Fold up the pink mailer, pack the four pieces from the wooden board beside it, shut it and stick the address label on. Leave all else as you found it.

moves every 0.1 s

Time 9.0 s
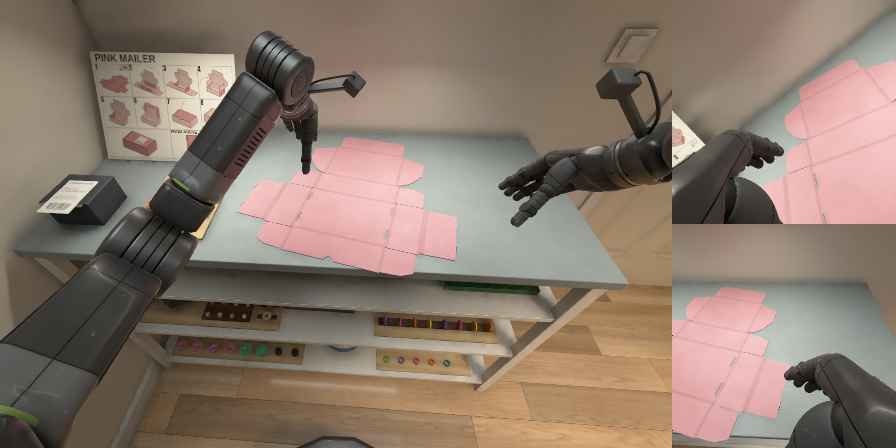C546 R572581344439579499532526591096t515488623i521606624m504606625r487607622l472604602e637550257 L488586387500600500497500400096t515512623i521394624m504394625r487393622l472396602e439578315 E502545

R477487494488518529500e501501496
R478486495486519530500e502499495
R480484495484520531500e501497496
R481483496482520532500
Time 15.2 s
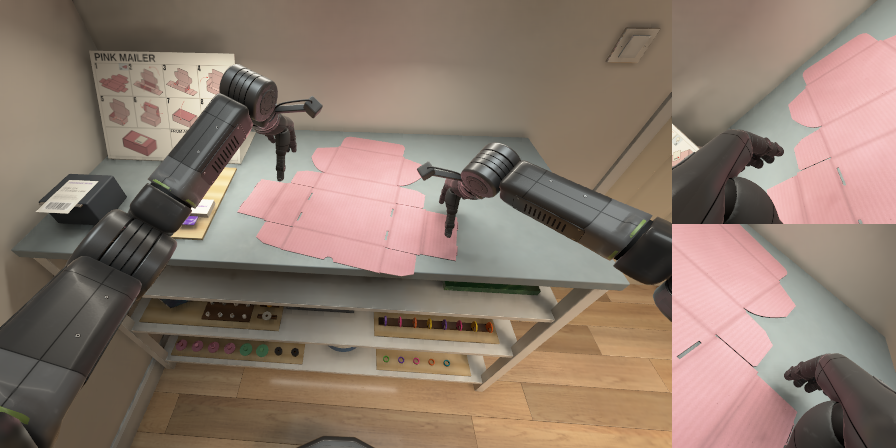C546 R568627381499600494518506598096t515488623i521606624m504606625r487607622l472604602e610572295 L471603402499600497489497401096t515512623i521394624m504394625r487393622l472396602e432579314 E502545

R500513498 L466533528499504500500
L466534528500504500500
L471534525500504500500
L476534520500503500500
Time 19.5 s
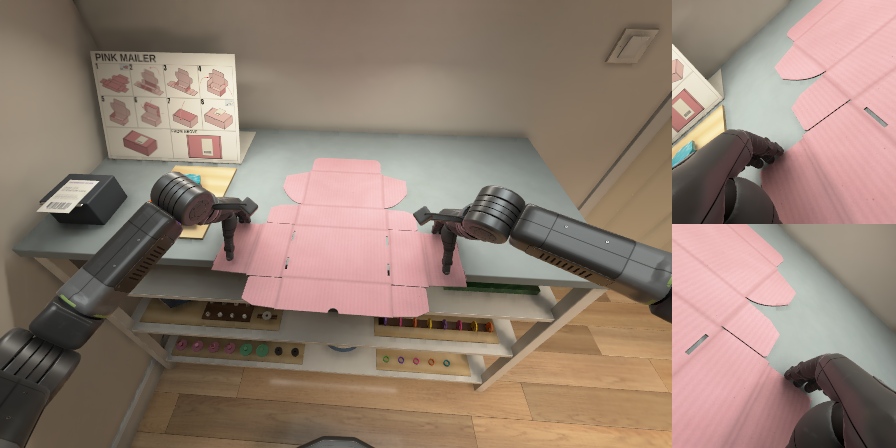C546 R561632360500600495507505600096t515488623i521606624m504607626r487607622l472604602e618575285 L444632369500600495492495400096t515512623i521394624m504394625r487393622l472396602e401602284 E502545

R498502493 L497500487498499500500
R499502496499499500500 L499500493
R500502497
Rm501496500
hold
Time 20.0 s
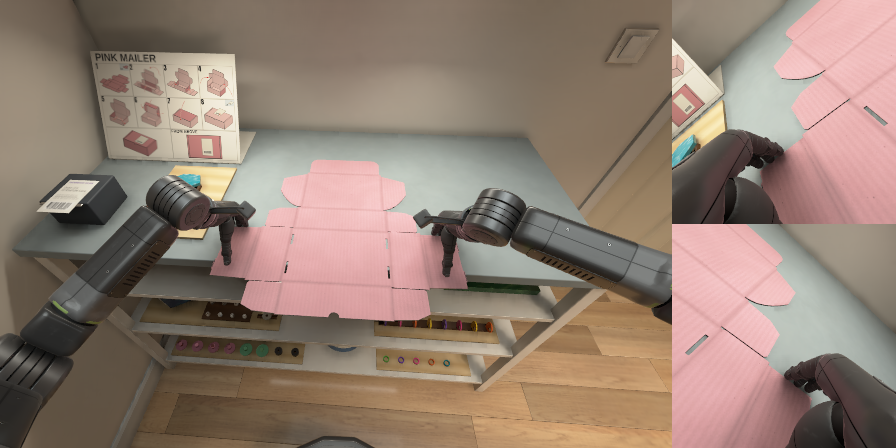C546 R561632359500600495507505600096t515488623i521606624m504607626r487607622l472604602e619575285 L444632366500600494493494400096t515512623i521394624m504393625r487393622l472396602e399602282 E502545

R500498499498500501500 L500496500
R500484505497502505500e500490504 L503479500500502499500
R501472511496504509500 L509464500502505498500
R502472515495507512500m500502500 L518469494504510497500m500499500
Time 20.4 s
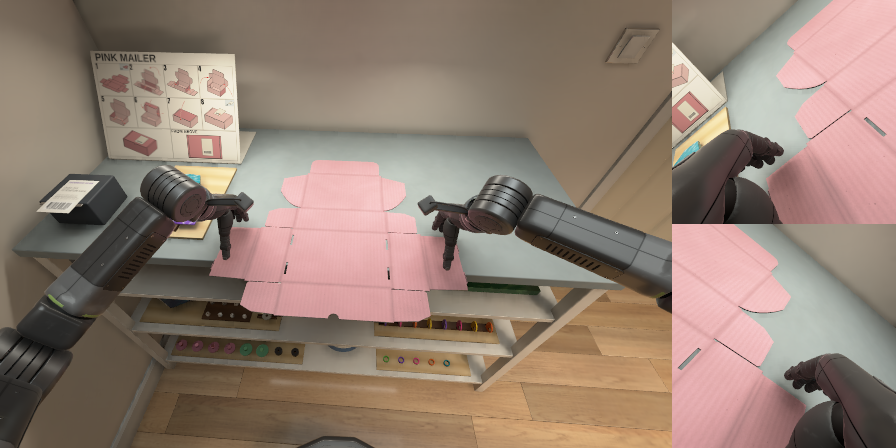C546 R561626362494599492509509599096t515488623i521606624m504603626r487607622l472604602e619572286 L446625366501600495490495401096t515512623i521394624m504396626r487393622l472396602e399600284 E502545

R502484513494508515500m500503500 L527486487505514496500
R502490514494509517500 L531497483506516495500m500498499
R502492514494509517500 L532499483506517495500
R501492514494509516500 L531500483506517495500
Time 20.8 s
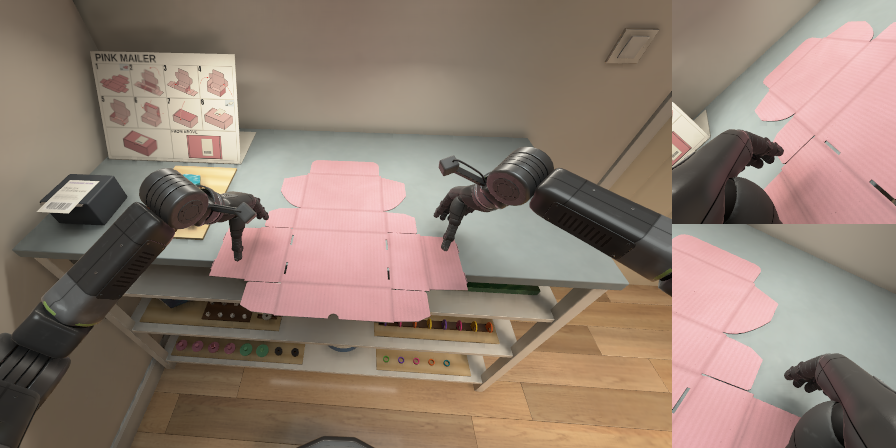C546 R561622367473595486517519597096t515488623i521606624m504606626r487607622l472604602e618572287 L456621362506600501472503404096t515512623i521394624m504394625r487393622l472396602e399602281 E502545

R501493513494509516500 L531501483506516494500
R502493513494509516500 L530501483506516494500
R502493513495508516500 L531501483506517494500
R501493513495508516500 L531501483507517495500
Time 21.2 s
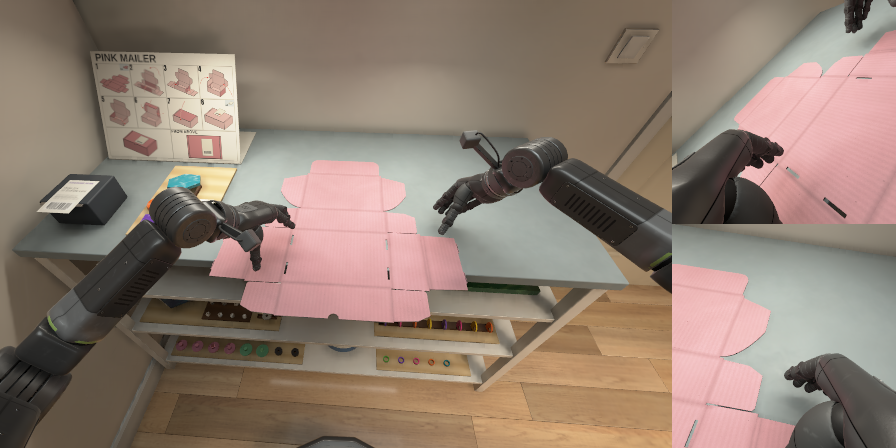C546 R561618373448584482523534591096t515488623i521606624m504606626r487607622l472604602e616574288 L471622355515599508448515416096t515512623i521394624m504394625r487393622l472396602e399605278 E502545

R501494512494509517500 L531501483507516495500
R501493512494509516500 L530501483506516494500
R501493513494509516500 L530501483506516494500
R500494513494509516500 L530501484506516494500
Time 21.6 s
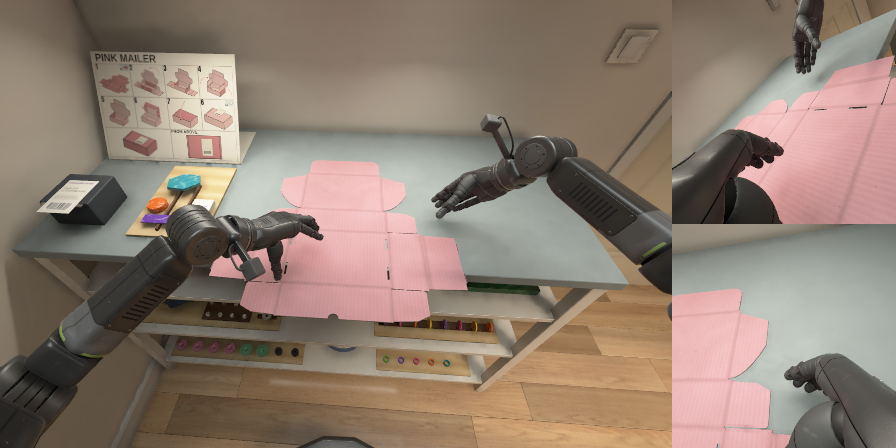C546 R560616378430569483524546586096t515488623i521606624m504606626r487607622l472604602e613576290 L482623349524596512434525430096t515512623i521394624m504394625r487393622l472396602e400608276 E502545

R501495512494509516500 L527501485506515495500
R500495512494509516500 L517500490504510497500
R500496512495509516500
R499497512494509516500
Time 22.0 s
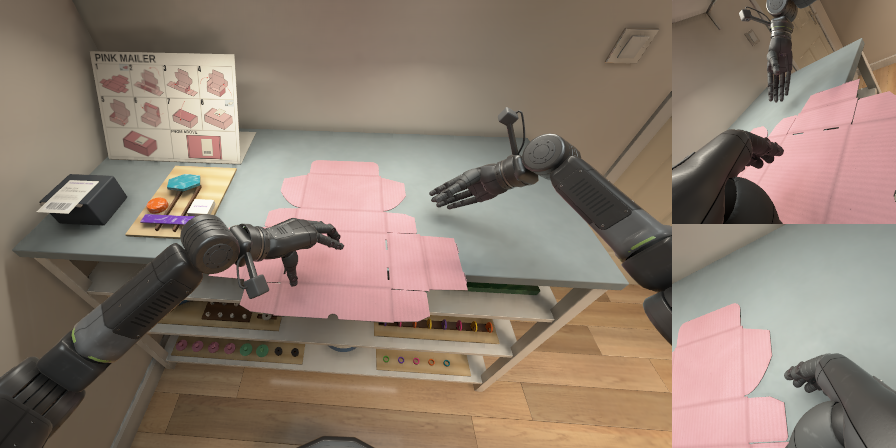C546 R560613385413547488522560577096t515488623i521606624m504606626r487607622l472604602e609579293 L492623344531594514424533444096t515512623i521394624m504394625r487393622l472396602e402609276 E502545

R500497512494509516500
R499497512494509516500
R500498512494509516500e490504506
R499499512494509517500
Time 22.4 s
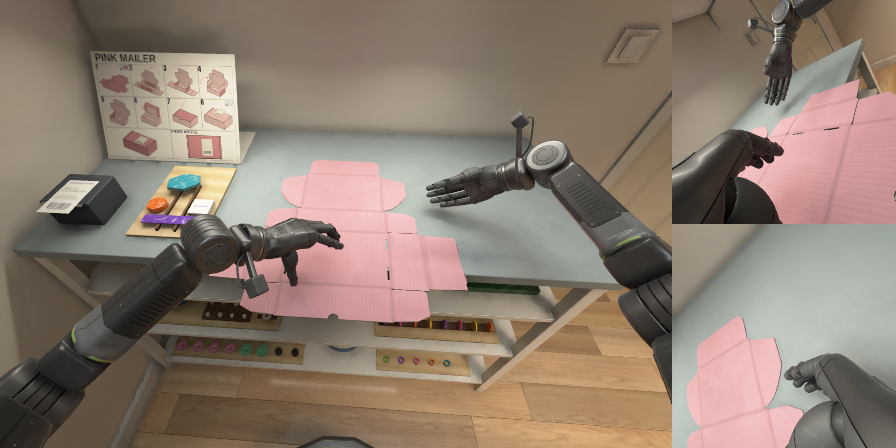C546 R559612390404528496517570570096t515488623i521606624m504606626r487607622l472604602e605581295 L492623344531594514424533444096t515512623i521394624m504394625r487393622l472396602e402609276 E502545

R499499513495509516500
R499500512494509516500
R499500512494509516500
R498500512494509517500
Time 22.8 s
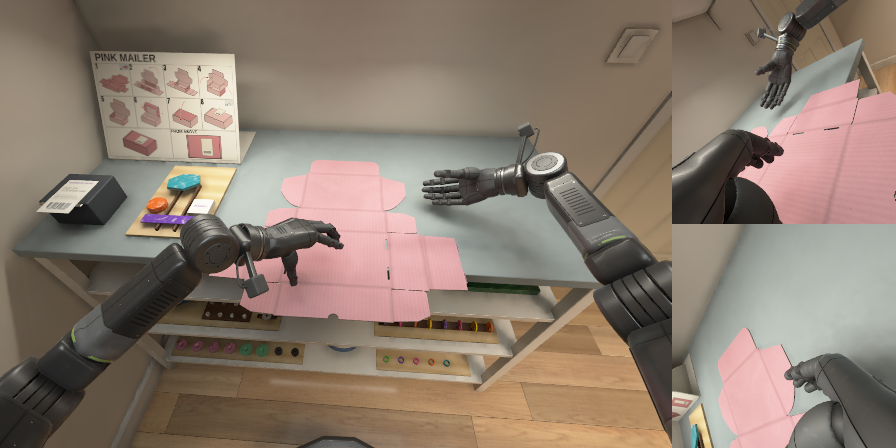C546 R559611396400502508506579561096t515488623i521606624m504606626r487607622l472604602e599584298 L492623344531594514424533444096t515512623i521394624m504394625r487393622l472396602e402609276 E502545

R498500512494509517500
R498500512494509516500
R498501512494509516500
R498501512494509516500
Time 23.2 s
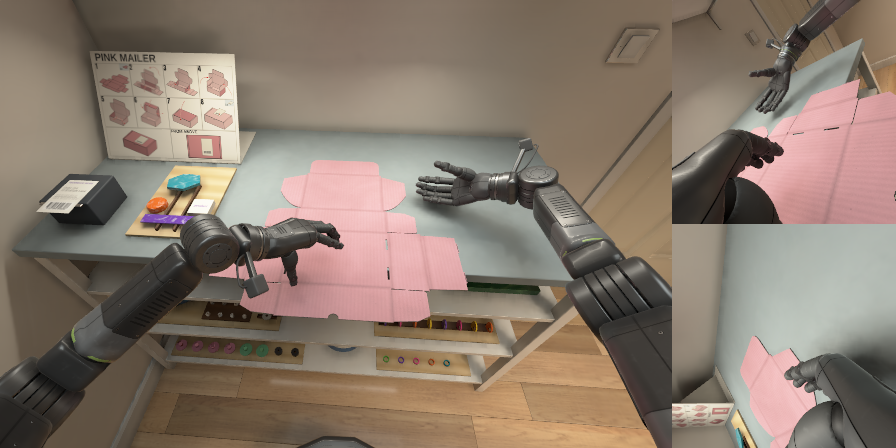C546 R559611402404480521494584553096t515488623i521606624m504606626r487607622l472604602e592585301 L492623344531594514424533444096t515512623i521394624m504394625r487393622l472396602e402609276 E502545

R498500511495508515500
R498499506497505509500
hold
L500499499
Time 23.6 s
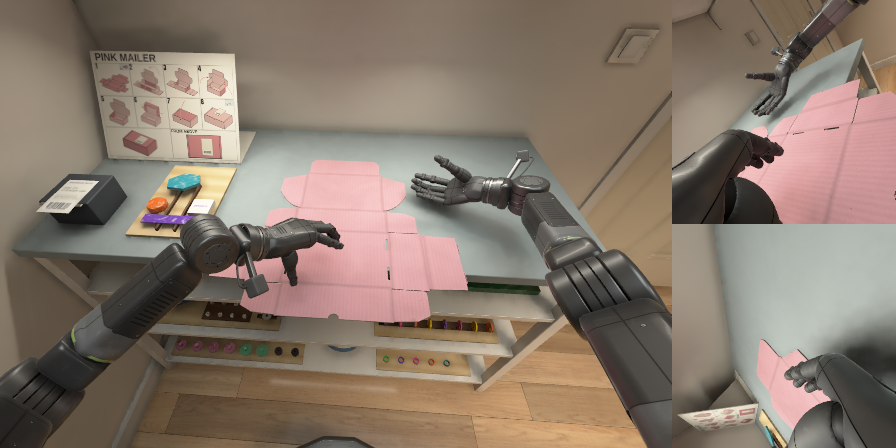C546 R558611406410468530486586550096t515488623i521606624m504606626r487607622l472604602e588585303 L492623344531594514424533444096t515512623i521394624m504394625r487393622l472396602e402609276 E502545

hold
hold
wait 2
L500498498
hold
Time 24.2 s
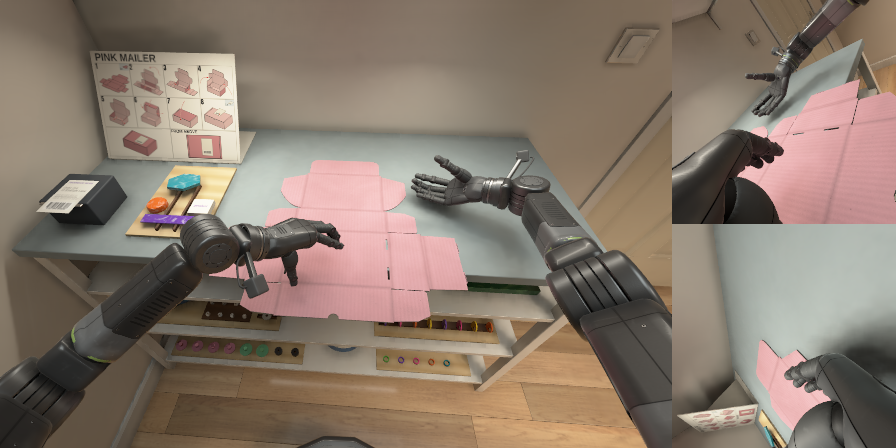C546 R558611406410468530486586550096t515488623i521606624m504606626r487607622l472604602e588585303 L492623344531594514424534444096t515512623i521394624m504394625r487393622l472396602e402609276 E502545

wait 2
Lt507496501i500497499m500499500
Lt537473501i501488494m500490499r500496499
Lt557443487i504472483m500479495r498487495l497496497
Lt550419467i505468476m500462483r496472485l494491493
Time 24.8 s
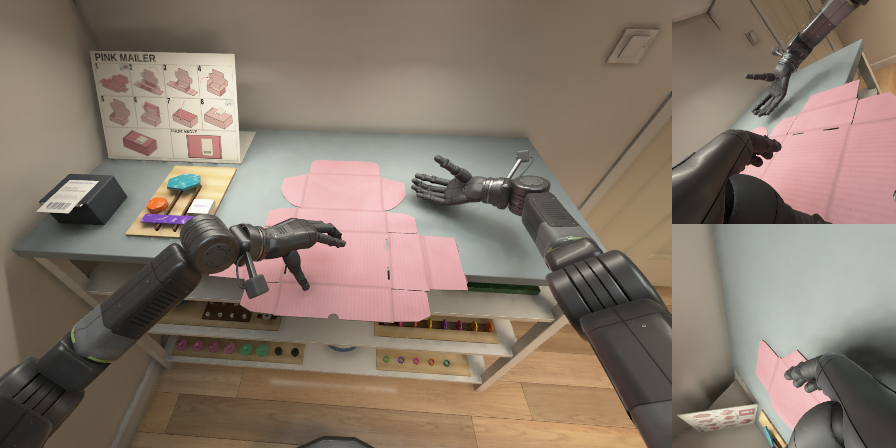C546 R558611406410468530486586550096t515488623i521606624m504606626r487607622l472604602e588585303 L492623344531594514424533444090t552488624i522382619m504383624r487388620l471395602e402609276 E502545

Lt510413453i504477481m501469484r496470480l490484486
Lt483437463i502489489m501478484r497479484l491484485
Lm500490491r498490490l494489489
Lt488490495r499495495l497495494
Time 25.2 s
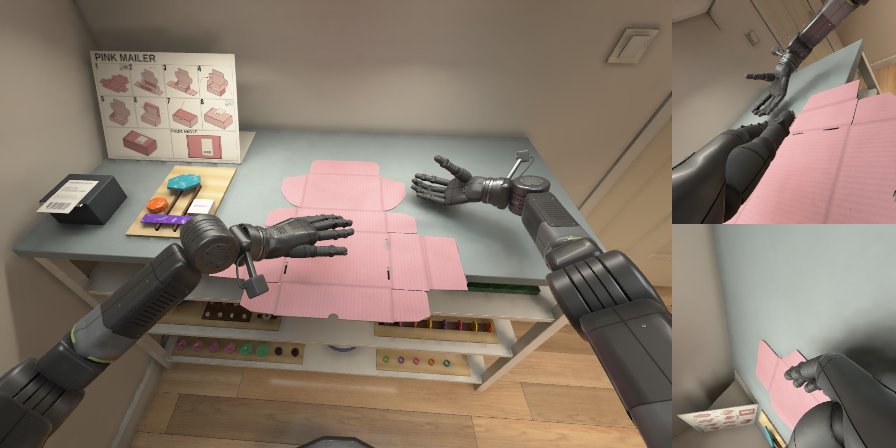C546 R558611406410468530486586550096t515488623i521606624m504606626r487607622l472604602e588585303 L492623344531594514424533444030t561399576i526361603m504348604r483358600l462380589e402609276 E502545

Lt494497499i501496496m500498498l498497496
R500504498 L500512501502500500500m500500499l499497497
R501512497501500500500 L501532503506500500500i500499499m500499499
R500513496 L501547504509500499500i500499498m500500499
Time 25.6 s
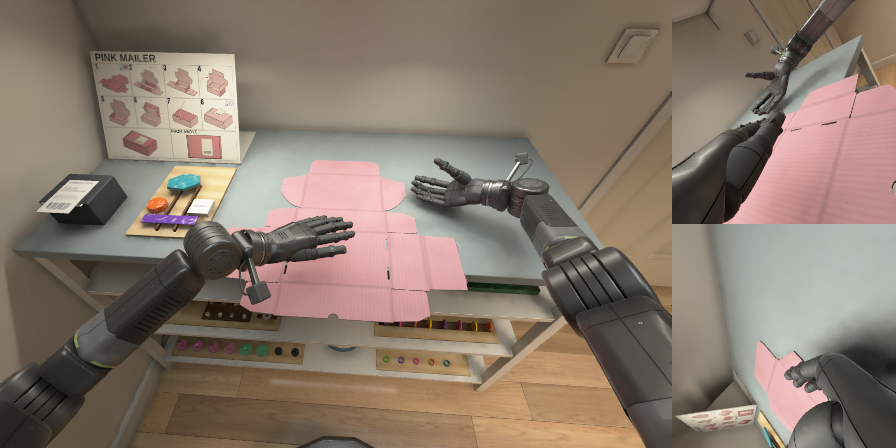C546 R558612405410468530486586550096t515488623i521606624m504606626r487607622l472604602e585584305 L492626345531594516424534445029t556396575i527359600m504347602r482355597l460377586e402611274 E502545

R499506497501500501500 L500551505511500499500i500498497l500500499
L500544503508500499500l500501501
L500533501505500500500
L500520501506500500500
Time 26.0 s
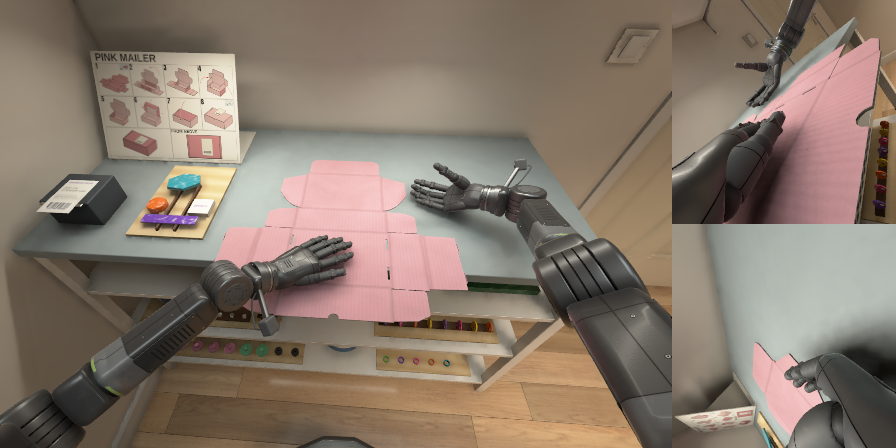C546 R559615405410467530486585551096t515488623i521606624m504606626r487607622l472604602e583583306 L492645347532591527425542449028t555396575i526360601m504347602r482355597l460377585e404615267 E502545

L500509503513499499500
L500504504518499499500
L500502505519500499500i501498496
L501503506519500500500
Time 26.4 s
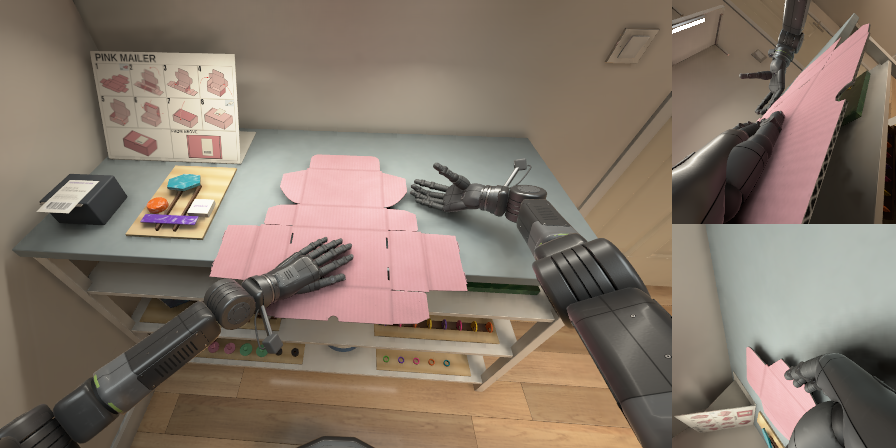C546 R559615405410467530486585551096t515488623i521606624m504606626r487607622l472604602e583583307 L493649350534582546426553459028t555396574i526359600m504347601r482355597l460377585e404617263 E502545

L501503507519500499500i501497495
R493499500e506510492 L500502504515500499500i500497495
R482499501e509519487 L499501502508500500500i500497495
R473500500500500500500e507521486 Li500498495
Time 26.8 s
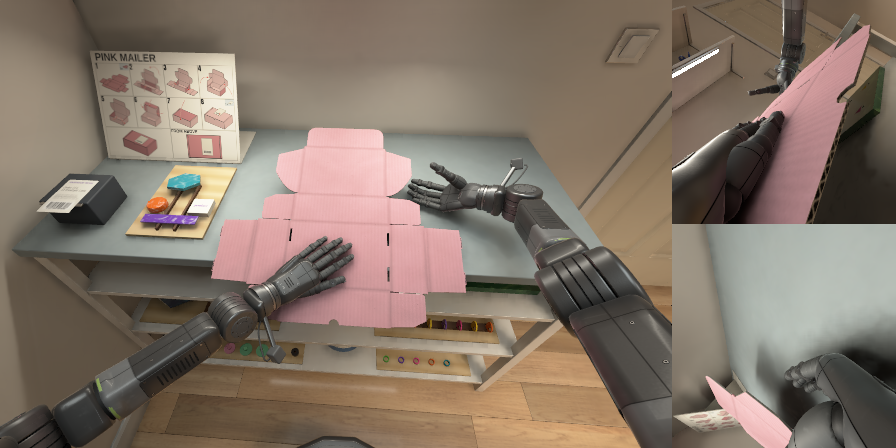C546 R555615405410467529486585551096t515488623i521606624m504606626r487607622l472604602e585586304 L493649352535571562427561471029t555396574i526357598m504347601r482355597l460377585e403616263 E502545

R471498501 Li501498496
R470498501 Li501498497
R470498501 Li500500501
R478499500 L500499498496500501500
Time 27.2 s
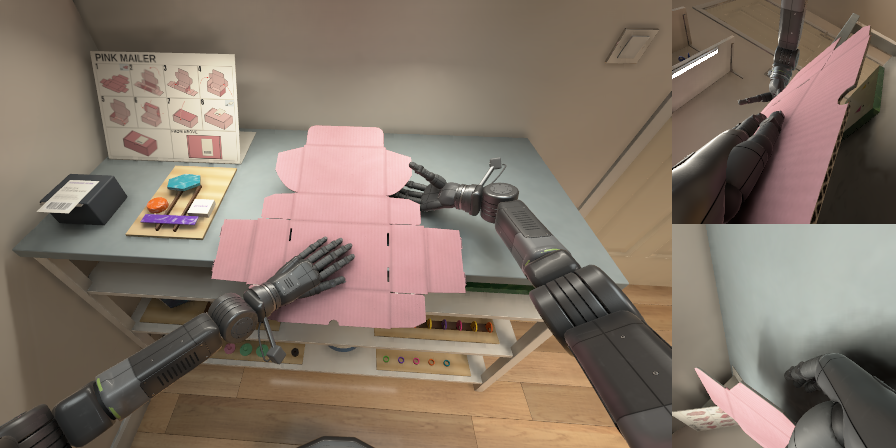C546 R543615406410467529486585551096t515488623i521606624m504606626r487607622l472604602e584592302 L493649352534571562426561471030t555396574i527355594m504347601r482355597l460377585e403616263 E502545

L500498495488500501500
L500497493483500501500i500501501
L499497493481500502500
L499497493481500502500
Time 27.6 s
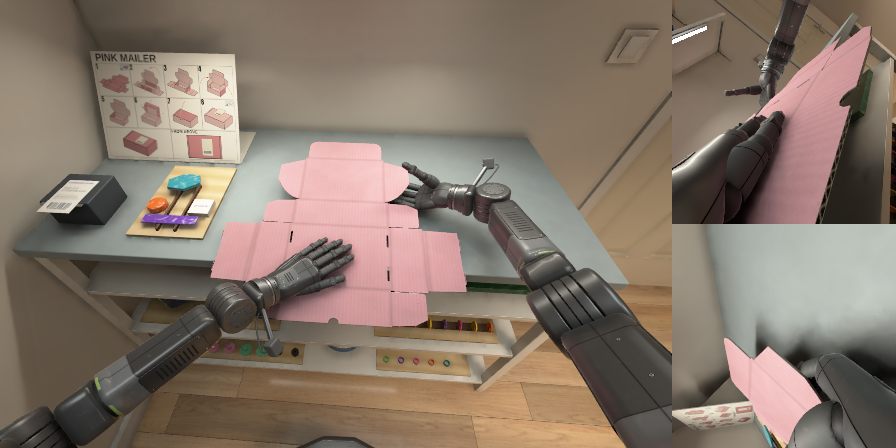C546 R541615406410467530486585551096t515488623i521606624m504606626r487607622l472604602e583593301 L493650350533583545425552459030t555396574i527356596m504347601r482355597l460377585e404617263 E502545

L500495493480500501500t501500500
R499498499 L500496493480500501500m500501502
L500496493480500502500m500501502
L500502494485500502500
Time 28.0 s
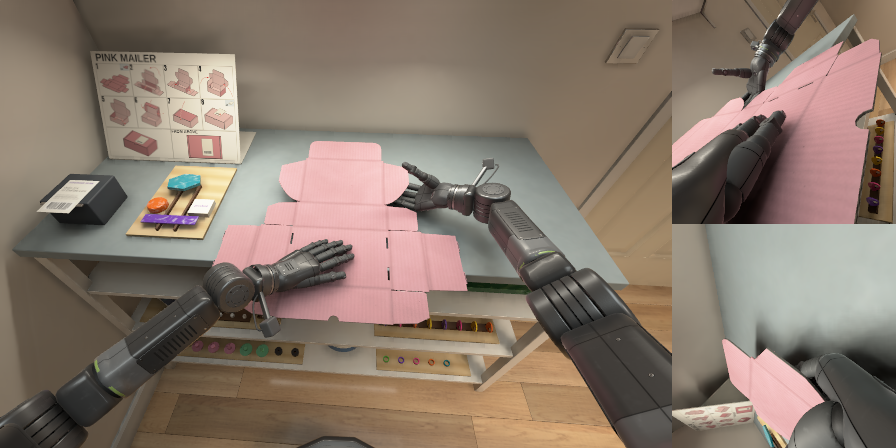C546 R541615406410467530486585551096t515488623i521607624m504606626r487607622l472604602e583593301 L492648346532592521425538446031t556396574i527356596m504345600r482353595l460377585e405615268 E502545

L500513497m500503503r500502502
L500517498r500503503
Ri500498501 L499515497m500504505r500504505
Li499503504m500504505r500504505
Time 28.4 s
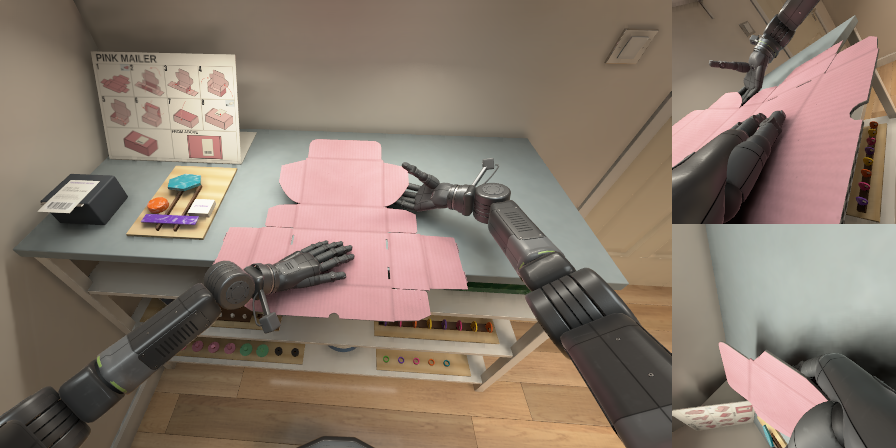C546 R541615406410467530486585551096t515488623i521607624m504606625r487607622l472604602e583593302 L493650346534592518426538445033t556396574i527354593m504343597r482351593l460375582e405616269 E502545

L499511498m500507508
Li499505506m500506508r500506507
R500496499502500499500 Li499504505r500506508l500504504
R500488494508498498500i501498501 Li499505505m500507509r500507508l500504505
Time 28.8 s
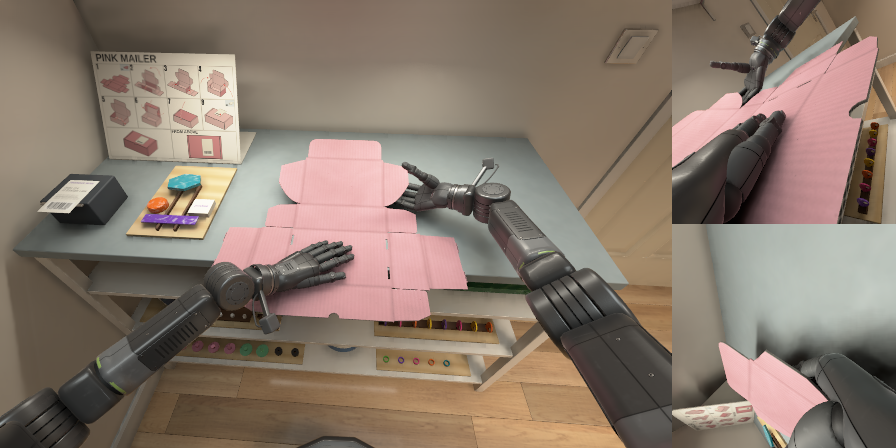C546 R541615406410467529486585551096t515488623i521607624m504606625r487607622l472604602e584593301 L493650346534592519426539445033t556396574i527354594m504343597r482352593l460375582e405616269 E502545

R500480488514496497500 Li499505506m500509510r500508509l500505505
R500476484518495496500i501497501 Li499506507m500509510r500509510l500504505
R499476482519494495500m499500500 Lm500509510l500505505
R498477480518495495500 Lr500509509
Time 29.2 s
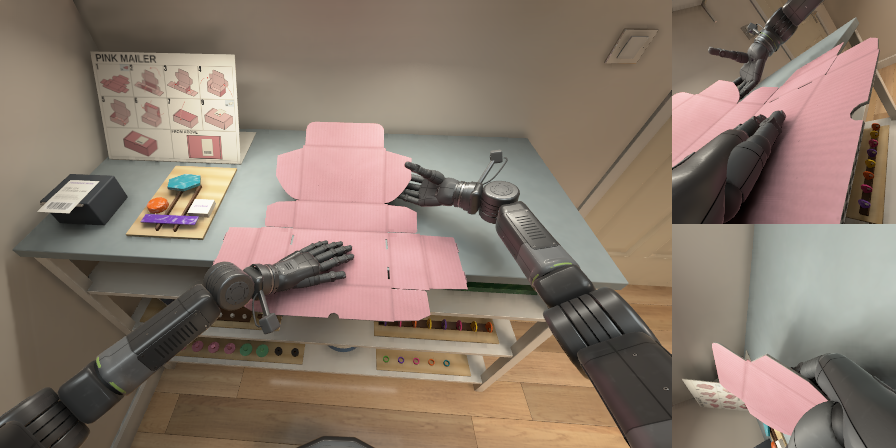C546 R540607400407468516487572568096t515488623i521604625m504606625r487607622l472604602e590597296 L493649347535592519426539445031t556396574i527356596m504345600r482353595l460377584e405616269 E502545

R498479478518495495500 Li499505506r501509509
R498481476519495494500e517507484 Lm500509509r501509509l501504505
R498483475519495494500i500501500
R497484474518496494500i500502500 Li499505505m500509509r501509509
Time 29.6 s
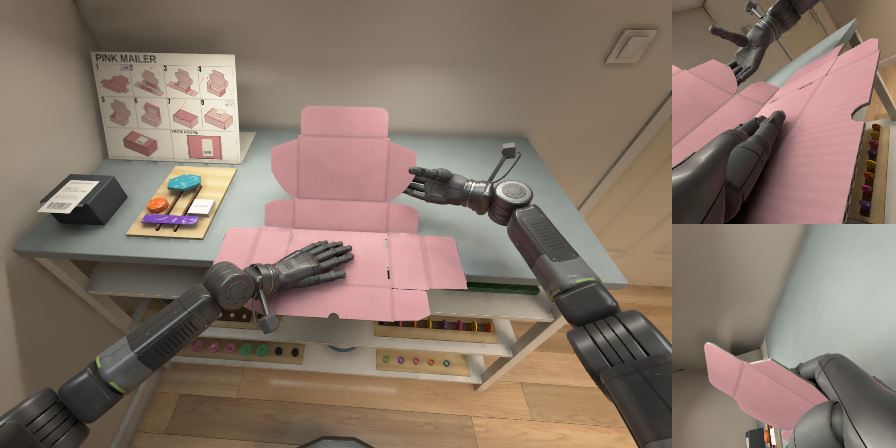C546 R539599390404473502487553584096t515488623i521604625m504606625r487607622l472604602e597600289 L493649347535592520426540446030t556396574i527356597m504346601r482354596l460377586e405615269 E502545

R497486472518496494500 Lr501509510
R497488468518496493500 Lm500509509
R497491465518497492500 Lm500509510l500503503
R496493463517497492500 Li499504504
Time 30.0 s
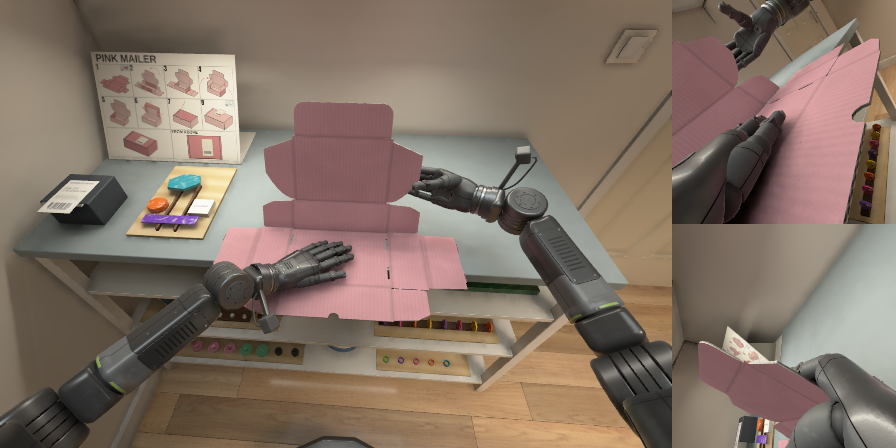C546 R539595376402484492487532594096t515488623i521605624m503607625r487607622l472604602e603604280 L493649347535592520426540446030t556396574i527357597m504346601r482355597l460378586e405616269 E502545

R496495462517497492500i501501500 L498514496
R496500461517498493500
R496504461518499494500i500502499e511511468
R496509459519499496500 Lm500509509r501510510l501502502
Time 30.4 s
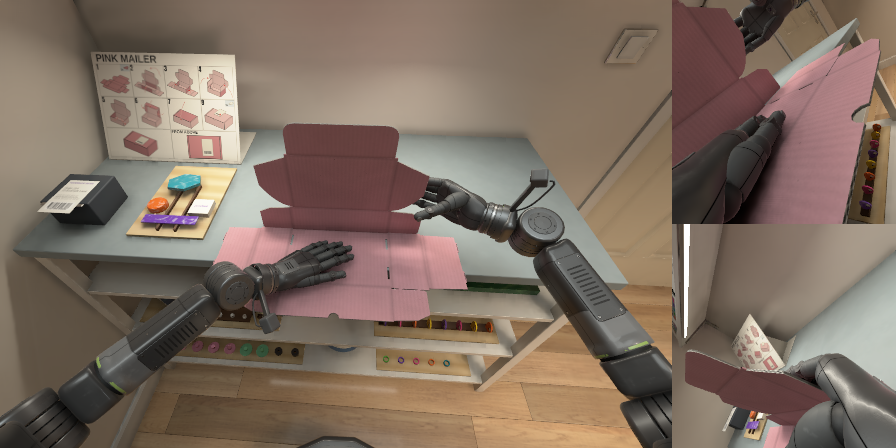C546 R537595360401497487487508599096t515488623i522606624m503607625r487607621l471606601e608608268 L493649347535592520426540446030t556396574i527357597m504346601r482355597l460378586e405616269 E502545

R497513460519499498500i499500500
R496520461519500499500l501498501
R496524462519500499500 Lm500510510
R496528465518499499500
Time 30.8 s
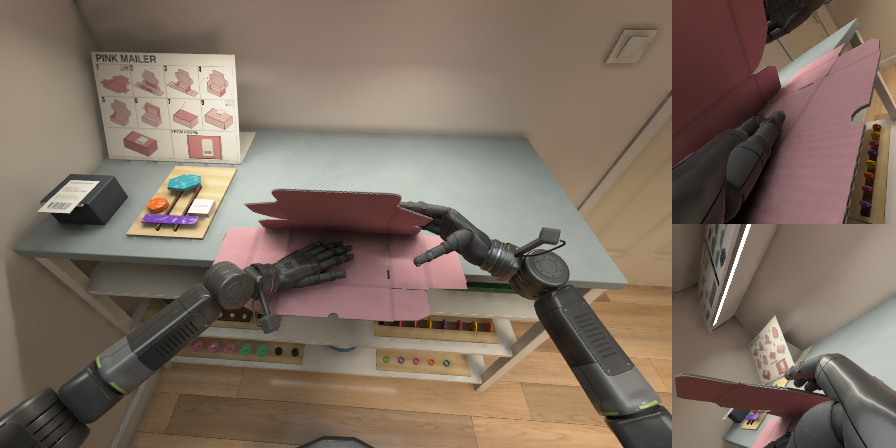C546 R536601346401503488487485598096t515488623i521606624m503607625r487607622l472605602e604618252 L493649347535592520426540445030t556396574i527357597m504346601r482355597l460378586e405616269 E502545

R497530469518499499500l501497502 Li500503503
R497531474516499499500l501496502
R497527480512500499500l500497502
R498516490506500500500l499498501 Li500503504
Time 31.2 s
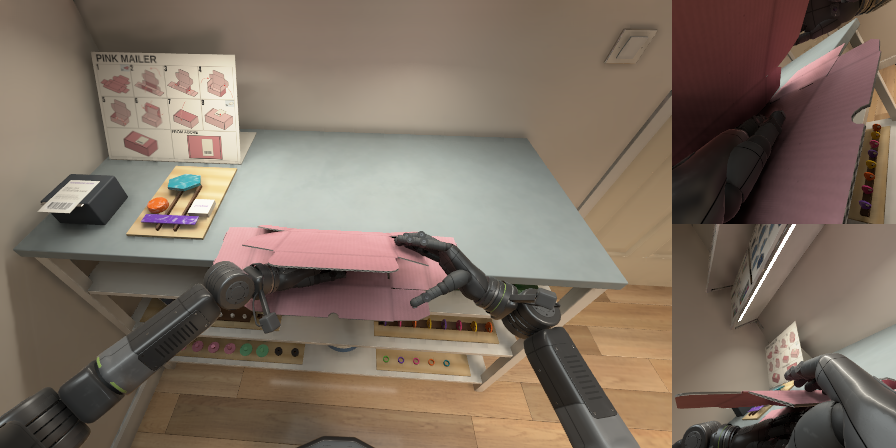C546 R536615333401508489486460591096t515488623i521606624m503607625r487608621l473604602e595625241 L493649347535592520426540445030t556396574i527357597m504346601r482355597l460378586e405616269 E502545

R499507497 Ll501501502
hold
R499497503497499500500r500497501l499500500 Li499503503
R500484515490499500500 Lr501511510l501502502
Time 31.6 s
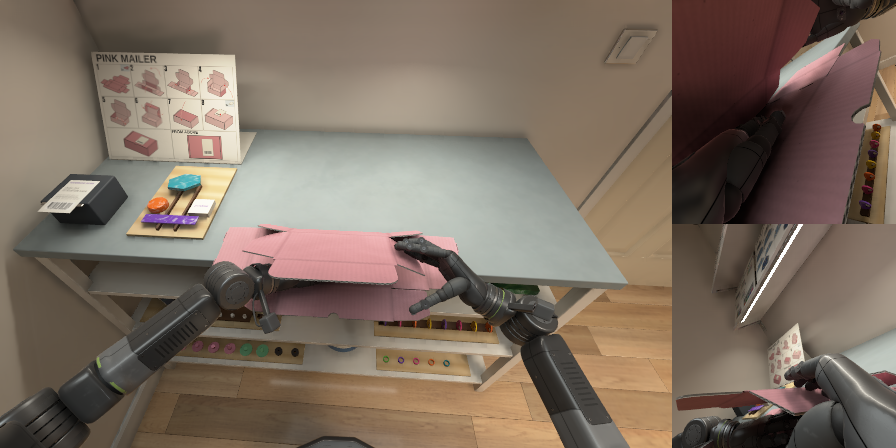C546 R536616332401508489487458590096t515488623i521606624m503607625r488609621l473602603e594625241 L493649347535592520426540445030t556396574i527357597m504346601r482355597l460377586e405616269 E502545

R502470527484499501500r500496501l498501500e526483525 Ll501503503
R503465534481500501500 Lm500511510l501502502
R505467536479500501500r500501500l498503499 Ll500501501
R506472538479501501500 Lr502511511
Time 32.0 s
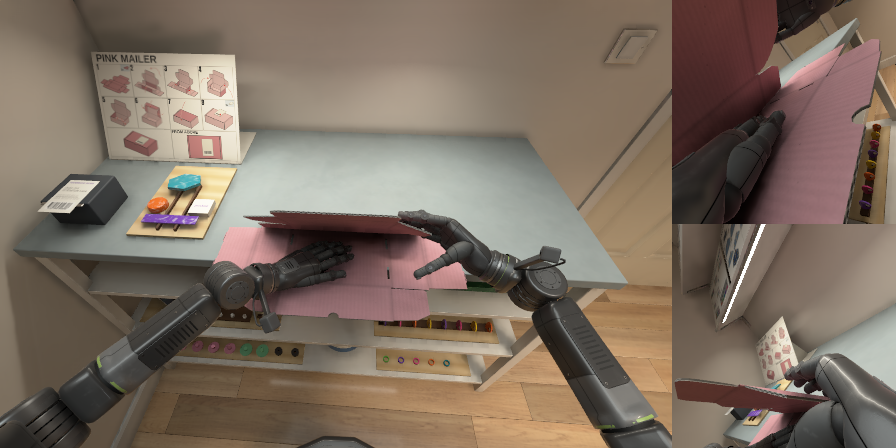C546 R537603344401504486486481597096t515488623i521606624m503607625r488605622l472604603e604617253 L493649347535592520426540445029t556396574i526357597m504347601r482355597l460378586e405616269 E502545

R507476540480501501500l499501499 Li500502502m501511511
R509481541481501501500
R512485541481500502500l499502499 Ll501501501
R519491540481501505500l499503498
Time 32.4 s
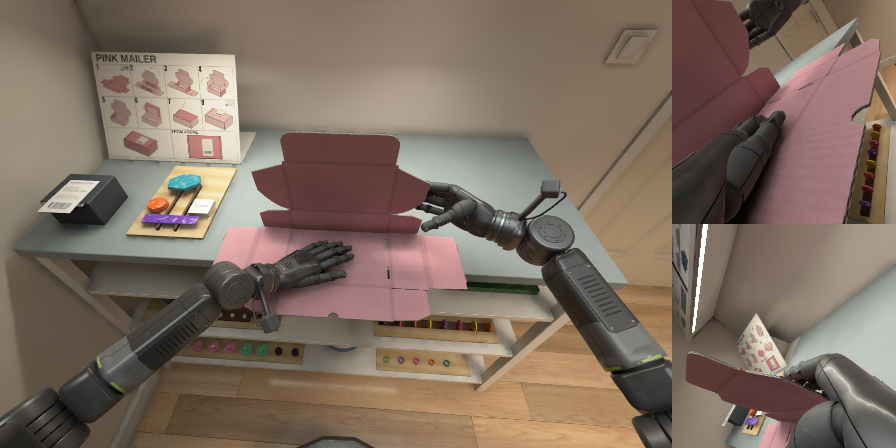C546 R540596358401499486486505599096t515488623i521606624m503607625r488607622l472602603e609607268 L493649347535592520426540445030t556396574i527357597m504346601r482355597l460377586e405616269 E502545

R528496536483501507500l500503499
R540500526488502506500 Ll500501501
R544500514493501503500
R530500505497501501500 Lm500512512
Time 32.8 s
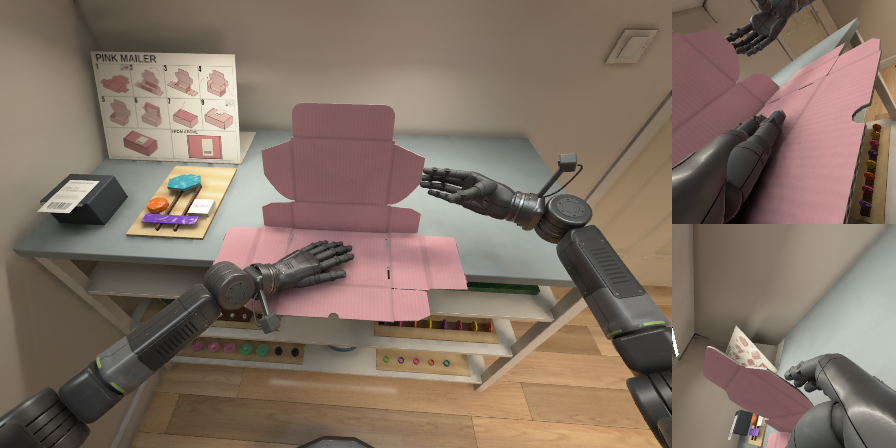C546 R553594370401488489486524596096t515488623i521606624m503607625r488607622l472604602e609602275 L493649347535592520426540445030t556396574i527357597m505346601r483355597l461377585e405616269 E502545

Rl501499501 Lr501512512
hold
R499499501l500499500
Ll500500501
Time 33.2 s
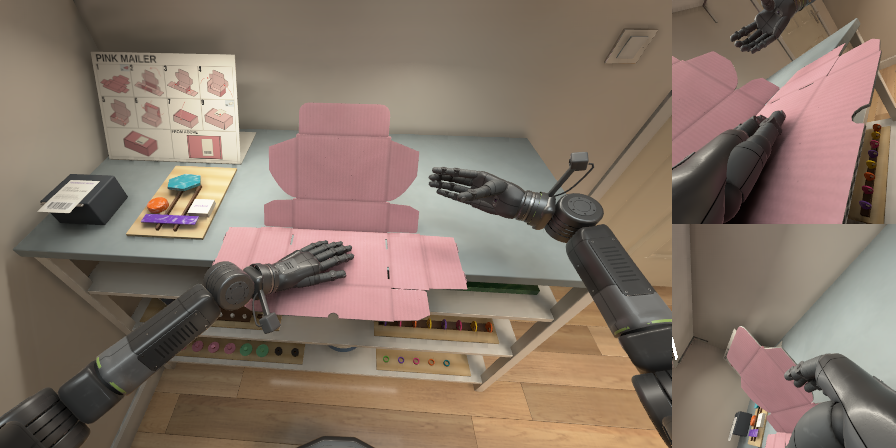C546 R558594371401487490487526596096t515488623i521606624m503607625r488607622l472604603e610602275 L493649347535592520426540445030t556396574i527357597m505346601r482355597l460377585e405616269 E502545

Lm500512512
R499500500503499497500 L497502493496500503500
R499500500509497491500i500498501r500499500l499502499e503493504 L497485488499499501500
R498499499513496487500t500503501i500496501m501499500r500497500 L494481476501497500500i500500501
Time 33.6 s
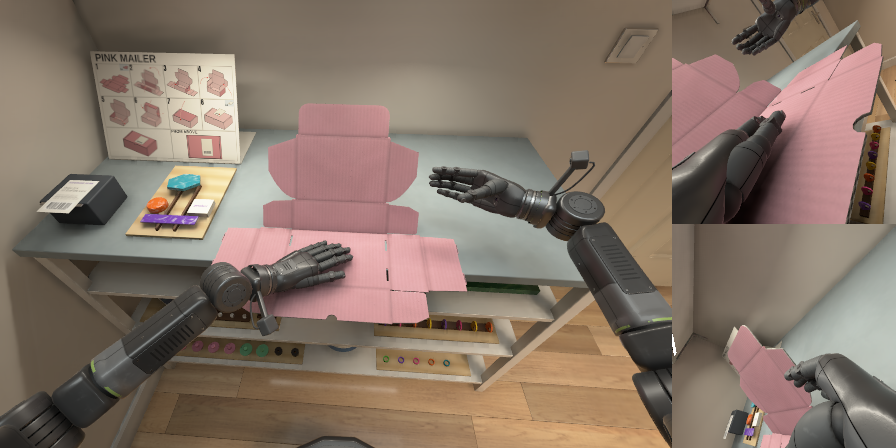C546 R558594371401493487486521597096t515488623i521605624m503607625r488607622l473601604e610601275 L492646344535591520427540445025t556396574i527359599m504353609r483361604l460377586e403615266 E502545

R498498497515496486500t500512503i500492502m501496500 L490488460502496500500i500498498m500505505r501508507l500500499e487505461
R498498495515496487500t500504501i500499500m500498500 L488497448502495500500m500494495r499494495
R499498495514495487500t500514503i500496501m500494500r500497500l500499501 L487501444502494500500m500490490r499491492l500501500
R499498496514495486500t500497499i500506498m500498500r500498500 L487502444502494499500m500491490l500501501
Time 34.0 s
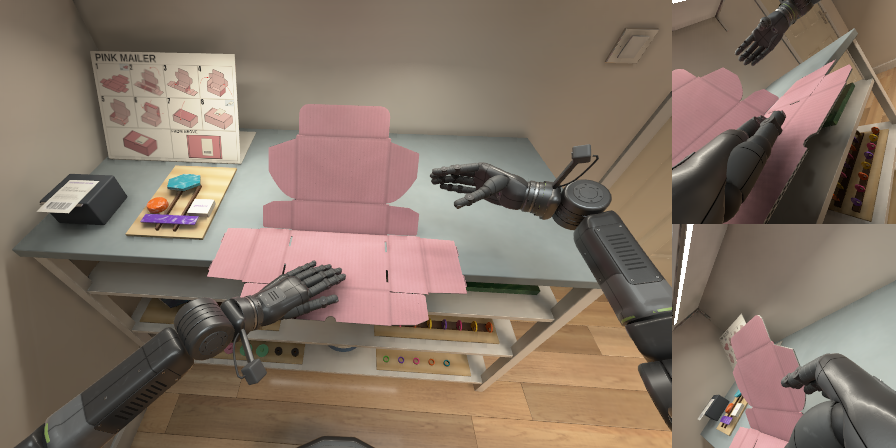C546 R558595370403515482482504598088t515496625i521595627m504603625r488603622l472602604e611598277 L488644326534590526431542441027t556396574i527357597m504352608r483361604l461380589e398617247 E502545

R498498497514496486500t500503501i500505499r500498500 L487502445502494499500m500495494r500495494l499498497
R498499497515496486500t500508501i500501500m500498501 L488503445502495500500r500496495
R498500497515496486500t500498499i501506498m500499500r500498500l500499501 L488504446502495500500l499496495
R498499497514495486500t500508501i500498500m500496500r500497500l500498501 L490515456502495500500
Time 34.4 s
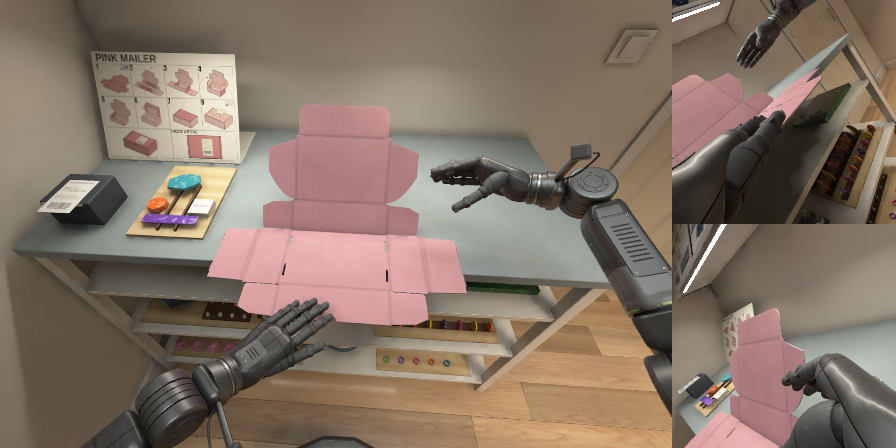C546 R558595369409538482476487596081t515502626i521598627m504600626r488601622l472601604e612596278 L483645304533589531437545437029t556396574i527357597m504347602r483355598l460380589e395613220 E502545

R497499497514495487500t500493498i500504499m500499499r500498500l500499500 L493533471
R496500497514495487500i500502499m500499500l500499500 L497536495501499500500
R495502498514495486500r500499500 L500525516
R494502498514494486500t500500499i500499499m500497500r500497500l499500500 L502511529
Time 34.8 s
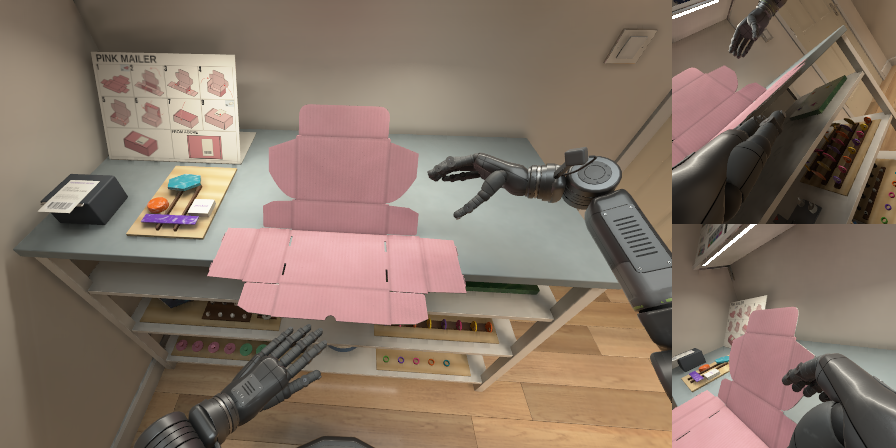C546 R557596368418555485467475591086t515497625i521599626m504599625r488599622l473596607e613594279 L481656298532589534439546436029t556396574i527357597m504347602r483355597l460379588e397612214 E502545

R494501497514493487500i500498499 L502504531
R493501496513493487500t500504501i500499500m500499500 L501500523
R492502496513493487500t500517501i500492501m500495500r500496500l499500500 L500499510
R489503495512491487500t500502500i500496500m500497500
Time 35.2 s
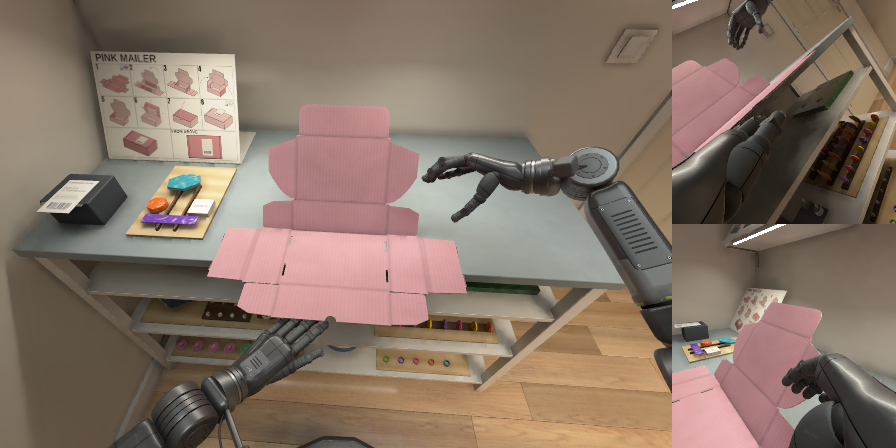C546 R555598366433574491451465580078t515502625i521595626m504595625r488596622l472594607e614593279 L482657308532589533439546436029t556396574i527357597m504347602r483355597l460379588e397615222 E502545

R487504495512490487500t500511500i500494501m500497500l500501500
R486504496511490487500t500493499i500502499e499494507
R484506496510489487500t500496499i500503499l500499500
R482507496509488487500t500496499i500499499m500497500r500497500
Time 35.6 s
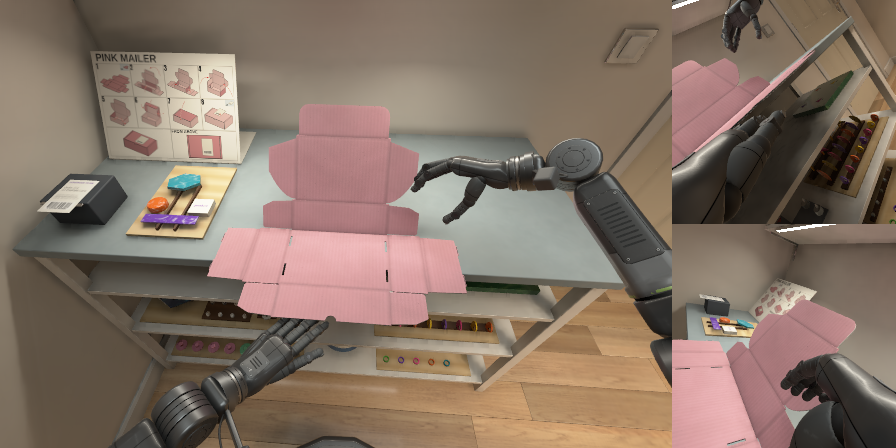C546 R550600364448585495436464567071t515506625i521592626m504593625r488593622l473594607e613591282 L482657308532589533439546436029t556396574i527357597m504347602r483355597l460379588e397615222 E502545

R479508495508486487500t500503500i500499500m500499500
R476508496507485487500t501515500i500493501m500496500
R474509496505485487500t500501500i500499500m500499500l500498501
R474510496504485488500t500499500r499497500
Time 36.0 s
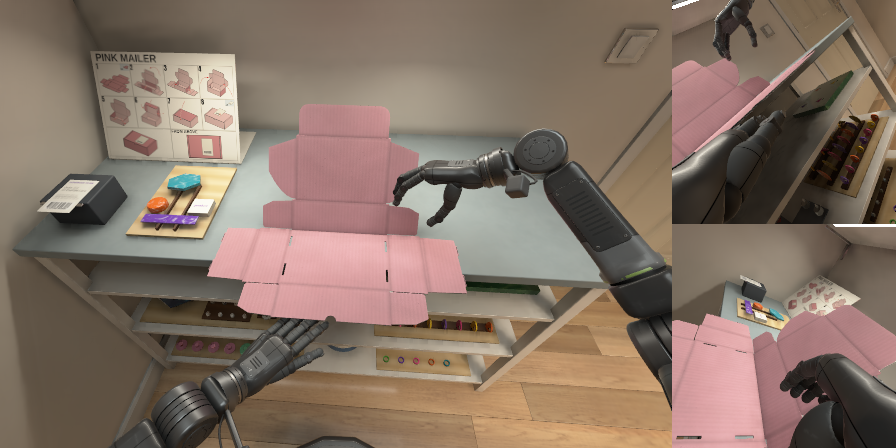C546 R542604363465594496418471549063t516511625i521589626m504590625r488590622l473592608e608589289 L482657308532589533439546436029t556396574i527357597m504347602r483355597l460379588e397615222 E502545

R473510495504484488500t499494500i500499500m500498500
R474511495504484488500i500498500r500498500
R474512496505485488500i501500500m500499500l500499500
R472517496505485488500t500503500i500496500m500496500r500497500l500497500
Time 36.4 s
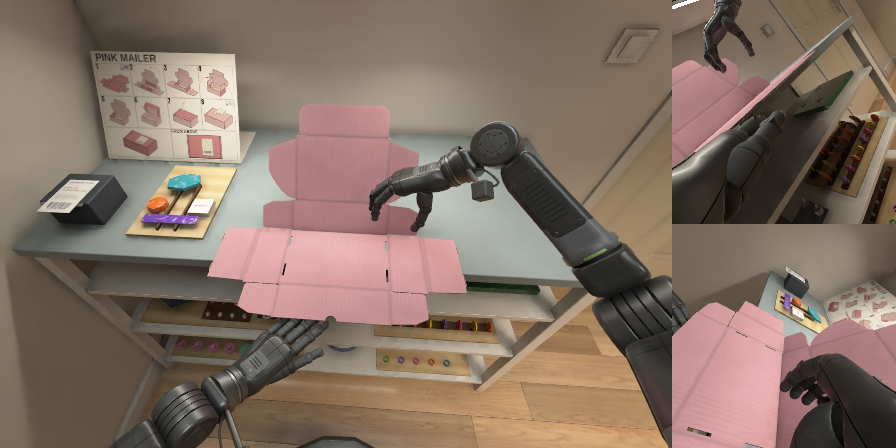C546 R531609360485599496404486525067t515506625i521588626m504588625r488588622l473589609e600587296 L482657308532589533439546436029t556396574i527357597m504347602r483355597l460379588e398615222 E502545

R472522496504485488500t500504500i500498500m500499500
R475529498503487490500t501519499i500490500m500495500
R481535501502492494500t500500499i500500499m500499500
R487538503501496497500t501514498i500491499m500494499
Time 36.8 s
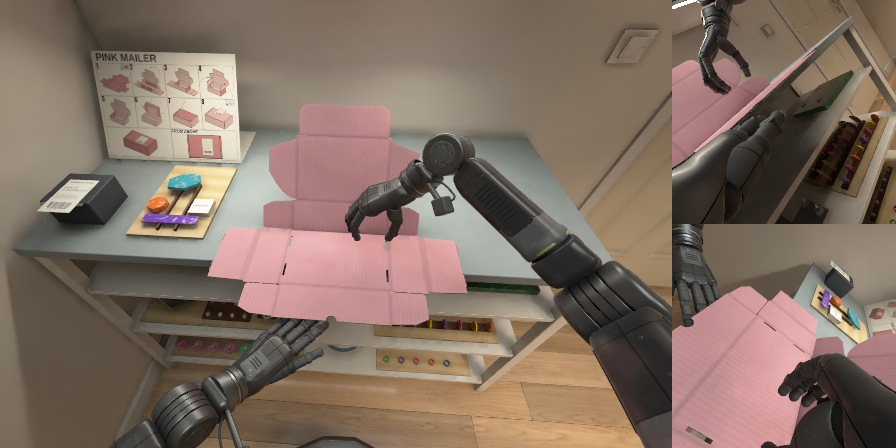C546 R521621360499600499400499507050t515518624i521582625m504584625r487585622l473587609e591589301 L482657308532589533439546436029t556396574i527357597m504347602r483355597l460379588e398615222 E502545

R492537503t500492500i500503500m499500500
R495530503m500501500
R498521501
R500513500 L500492499
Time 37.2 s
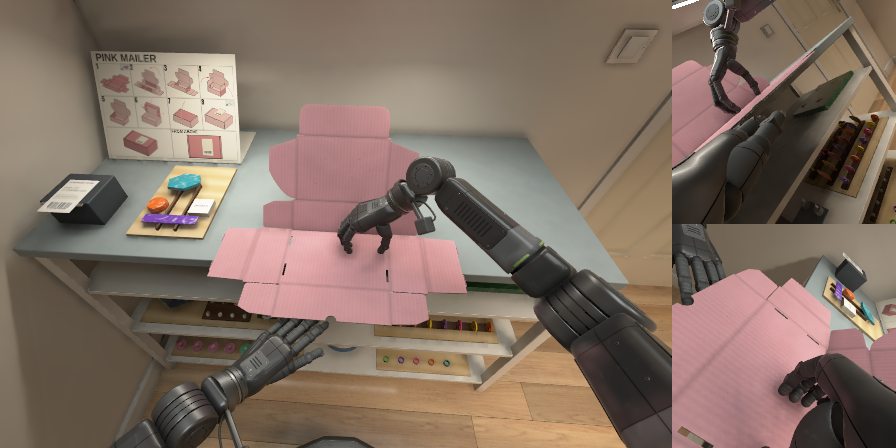C546 R518632361500600500400500506056t516512624i521582625m504583625r487585622l473587609e586593301 L482657308532589533439546436029t556396574i527357597m504347602r483355597l460379588e398615222 E502545

Rt498497500 L500482498499500501500
Ri500504500m500502500 L500474499498500501500
Rt498497500 L500472502498500502500
Ri500505500 L500471506498500502500e501502506
